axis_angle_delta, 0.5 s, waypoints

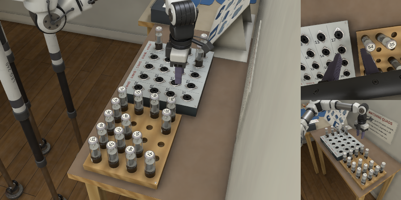R 727 -64 175, 1 1 -100, 7 -100 -1, 42. Base. Camera 879 -885 861, -21 69 -69, 96 28 -1

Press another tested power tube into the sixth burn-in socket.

position: -1.3 -11.3 -3.3; rotation: -0.28 -0.20 0.94 1.5
base: 0.0 0.0 0.0
